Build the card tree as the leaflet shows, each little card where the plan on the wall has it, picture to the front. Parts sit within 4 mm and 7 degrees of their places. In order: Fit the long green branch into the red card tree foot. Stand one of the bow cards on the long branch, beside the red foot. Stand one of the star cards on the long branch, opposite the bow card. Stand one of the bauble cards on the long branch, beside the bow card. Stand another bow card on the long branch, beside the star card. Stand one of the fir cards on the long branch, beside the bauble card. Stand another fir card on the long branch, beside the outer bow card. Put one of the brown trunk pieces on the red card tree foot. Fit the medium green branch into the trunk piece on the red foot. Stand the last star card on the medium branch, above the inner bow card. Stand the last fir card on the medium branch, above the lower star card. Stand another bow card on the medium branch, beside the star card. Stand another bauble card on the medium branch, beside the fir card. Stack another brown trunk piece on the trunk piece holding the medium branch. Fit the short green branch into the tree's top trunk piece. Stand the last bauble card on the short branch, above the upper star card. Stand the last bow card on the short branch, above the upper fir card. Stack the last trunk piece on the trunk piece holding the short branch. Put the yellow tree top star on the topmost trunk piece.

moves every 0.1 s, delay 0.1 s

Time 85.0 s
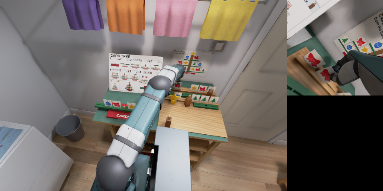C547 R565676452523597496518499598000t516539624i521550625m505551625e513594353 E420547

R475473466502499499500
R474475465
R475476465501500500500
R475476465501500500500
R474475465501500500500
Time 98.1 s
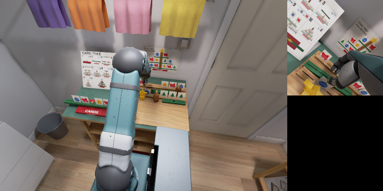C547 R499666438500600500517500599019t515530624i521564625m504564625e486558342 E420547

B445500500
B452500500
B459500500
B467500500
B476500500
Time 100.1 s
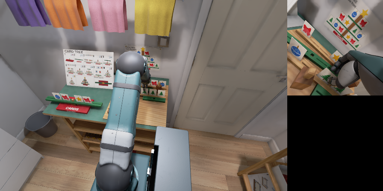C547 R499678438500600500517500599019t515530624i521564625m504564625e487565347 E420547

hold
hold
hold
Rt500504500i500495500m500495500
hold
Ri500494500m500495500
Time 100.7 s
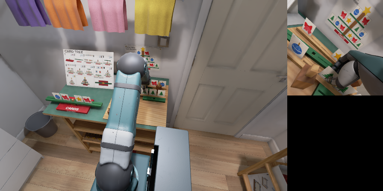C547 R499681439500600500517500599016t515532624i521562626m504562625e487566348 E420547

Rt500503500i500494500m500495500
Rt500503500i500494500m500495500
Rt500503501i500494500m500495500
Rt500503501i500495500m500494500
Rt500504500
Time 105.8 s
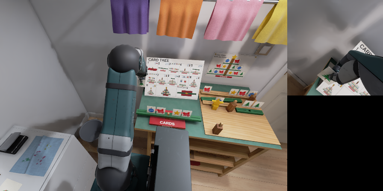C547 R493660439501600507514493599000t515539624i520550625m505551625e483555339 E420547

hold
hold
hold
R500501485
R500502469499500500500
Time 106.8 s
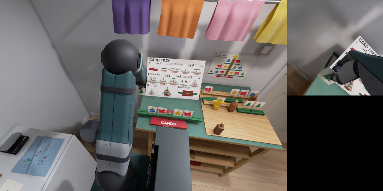C547 R493662417502600505515495599000t515539624i520550625m505551625e482545327 E420547

R501505448
R501505456498501500500
R501506466498501500500
R501509479
R501511490498500500500
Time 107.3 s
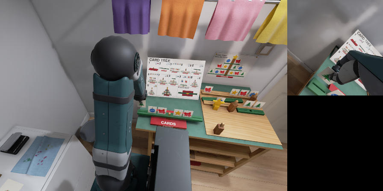C547 R494664394503600504516496599000t515539624i521550625m505551625e482538316 E420547

R501510497
R500506499
R500502500
R500501500
hold
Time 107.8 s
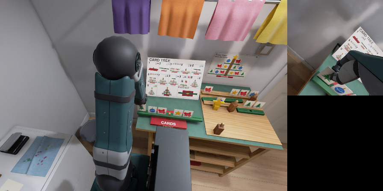C547 R494668389503600502516498599000t515539624i521550625m505551625e482539317 E420547

R500500500
hold
R500501500
R501502501501500500500
R502502501
R502502501
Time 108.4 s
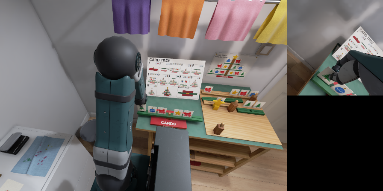C547 R494669390503600502516498599000t515539624i521550625m505551625e483540318 E420547

R501504500
R500505500
R500505500
R500505500
R500505500
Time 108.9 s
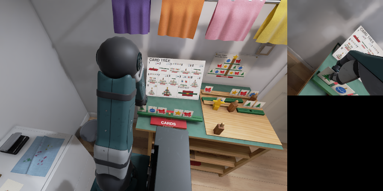C547 R494671390503600502517497599000t515539624i521550625m505551625e483541320 E420547

R500505500
R500503500
hold
hold
R500491500
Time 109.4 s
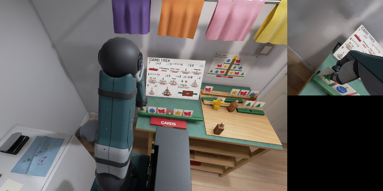C547 R494673390503600502517497599000t515539624i521550625m505551625e484542322 E420547

R500483500
R500486500
Rt503516494
R500501501
R500502500
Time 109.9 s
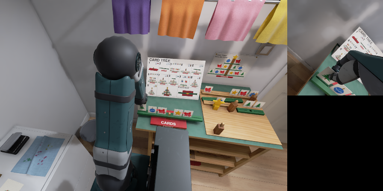C547 R494668390503600503517497599000t515539624i521550625m505551625e483539318 E420547

R500502499
hold
hold
hold
hold
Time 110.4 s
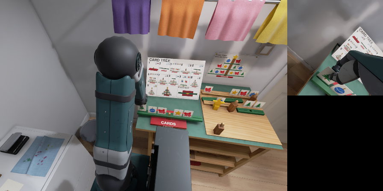C547 R494669390503600502517497599000t516540624i521550625m505551625e483540318 E420547

R501500500500500499500
R502501501
R503502501
R503502500500500499500
R502503500
R500504500
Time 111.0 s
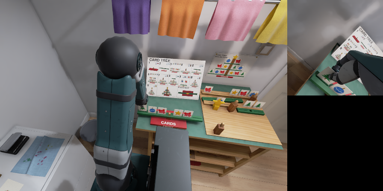C547 R495670390505600503516497599000t516540624i521550625m505551625e483540319 E420547

R500505500
R500506500
R500506500
R500505500
hold
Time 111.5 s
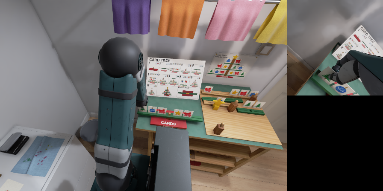C547 R496672390505600503516497599000t516540624i521550625m505551625e484542321 E420547

R500501500
hold
hold
Rt502512496i499493497m500496498
Rt501504499i500498499m500499499
Rt500499500i500501500m500501500
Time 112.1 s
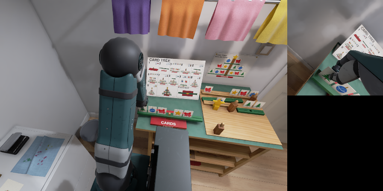C547 R496673390505600503516497599000t516539624i521550626m505551625e484542322 E420547

Rt500497500i500503500m500503500
Rt500495500i500505500m500505500
Rt500489500i500514500m500512500
Rt500492500i500512500m500510500
Rt500496500i500507500
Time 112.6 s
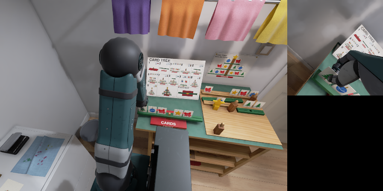C547 R496673390505600503516497599014t515531625i522560626m505560625e484542322 E420547

Rm499502500
hold
R500498500
R500486501
R503474504
R513475518499500499500
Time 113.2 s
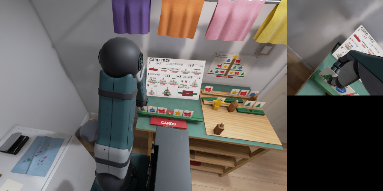C547 R496671390505600502516497599020t516529625i522564626m504564625e484541320 E420547

R524484534499501498500
R531494545499501498500
R533500546499501498500
R533503545499501498500
R533503545499500497500
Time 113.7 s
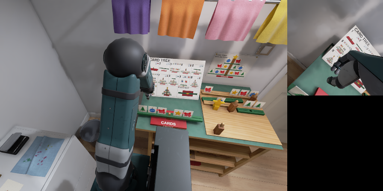C547 R507664407507600500518498598020t516529625i522564626m504564625e487543323 E420547

R533504545499500497500
R532503543499500498500
R527503536500500498500
R520502527500500498500
R511501514
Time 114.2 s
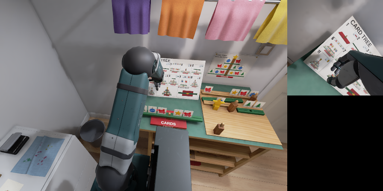C547 R522665428511599497518501598020t516529625i522564626m504564625e494556337 E420547

hold
hold
hold
hold
B497500500
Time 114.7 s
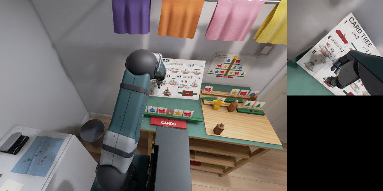C547 R526666433512599498518500598020t516529625i522564626m504564625e496558340 E420547

B491500500
B483500500
B476500500
B469500500
B462500500
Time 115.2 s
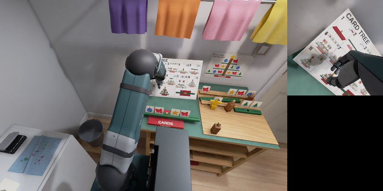C547 R526666433512599498518500598020t516529625i522564626m504564625e496558339 E420547

B456500500
B451500501
B445500501
B441500501
B436500500
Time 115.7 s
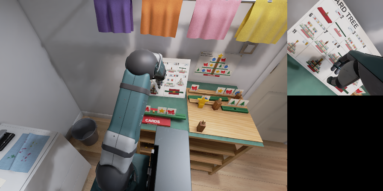C547 R526666433512599498518500598020t516529625i522564626m504564625e496558339 E420547

B433500500
B429500500
B427500501
B426500501
B425500500
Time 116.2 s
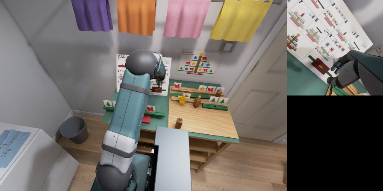C547 R526666433512599498518500598020t516529625i522564626m504564625e496558339 E420547

B425500500
B424500501
B426500501
B428500500
B431500500
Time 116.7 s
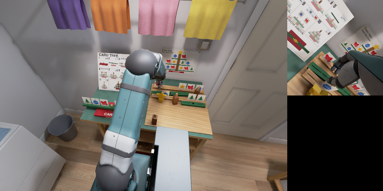C547 R526666433512599498518500598020t516529625i522564626m504564625e495558340 E420547

B434500501
B437500501
B441500500
B446500500
B452500500
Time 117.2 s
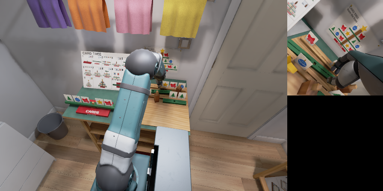C547 R526666433512599498518500598020t516529625i522564626m504564625e498558339 E420547

B458500500
B464500500
B470500501
B477500501
B484500500
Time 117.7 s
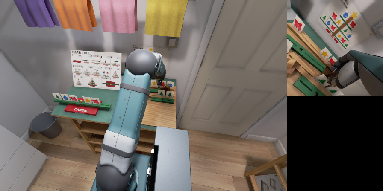C547 R526666433512599498518500598020t516529625i522564626m504564625e495558340 E420547

B492500500
hold
hold
hold
hold
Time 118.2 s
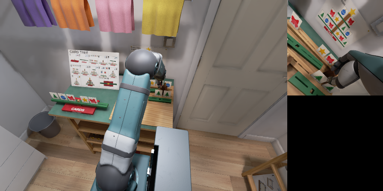C547 R526666433512599498518500598020t516529625i522564626m504564625e496558339 E420547

R500510501
R499521503
R500530503500499500500
R500531503
R500526501
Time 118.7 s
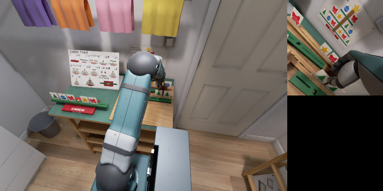C547 R526673434512599498517500598020t516529625i522564626m504564625e497563343 E420547

R500518500
R500509499
R500503500
hold
hold
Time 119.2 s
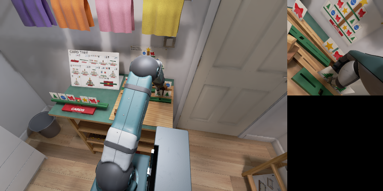C547 R526681434512599498517500599020t516529625i522564626m504564625e498567346 E420547

R500500500500500500500t500506500i500494500m500495500
hold
Rt500506500i500494500m500495500
Rt500506500i500494500m500495500
Rt499505500i500494500m500495500
Rt499505500i499493500m500495500
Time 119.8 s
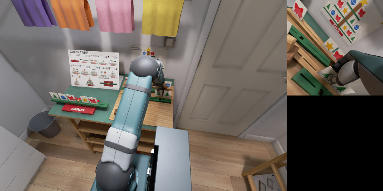C547 R526681434512599498517500599006t516536625i522557626m504558625e498567346 E420547

R500498499t500505500m500495500
R499490497t500505498i499496498m500499499
R496481492501500500500t501511496i499493497m500498498
R490477480502500500500t502516493i499490495m501497497
R485480467503500499500t502516494m501496498
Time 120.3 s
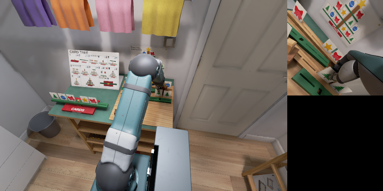C547 R525678432512599498517500599000t515540625i521552626m504554625e497564344 E420547

R482482460503500499500i500489496m500495498
R483485461503500499500m500495498
R486489468502500500500
R490492477501500500500
R495496488
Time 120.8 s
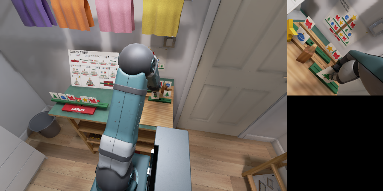C547 R518669416514599504517494598000t515541624i522551626m504554625e492550331 E420547

R498499496
hold
hold
hold
B505500500
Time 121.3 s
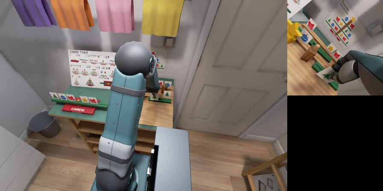C547 R516668412513599505517493598000t515541624i522551626m504554625e491548329 E420547

B514500500
B526500500
B536500500
B545500500
B552500500
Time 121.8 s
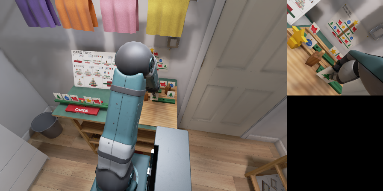C547 R516668412513599504517493598000t515541624i522551626m504554625e491548329 E420547

B560500500
B565500500
B569500500
B570500501
B571500501
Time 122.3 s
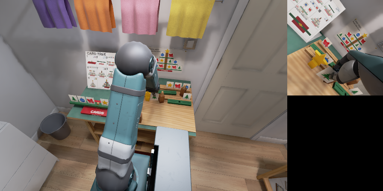C547 R516668412513599504517493598000t515541624i522551626m504554625e491548329 E420547

B569500500
B565500500
B560500500
B554500500
B546500500
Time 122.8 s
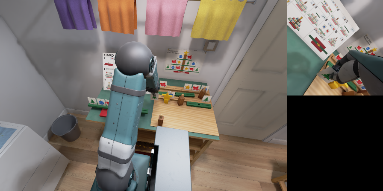C547 R516668412513599504517493598000t515541624i522551626m504554625e491548329 E420547

B537500500
B527500500
Rt503516494 B516500500
hold
hold
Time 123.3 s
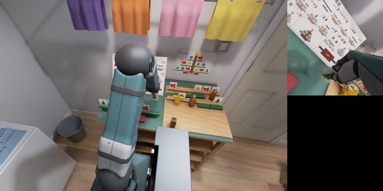C547 R516668412514599504517493598000t515541624i522551626m504554625e491548329 E420547

hold
hold
hold
hold
R500498487500501500500
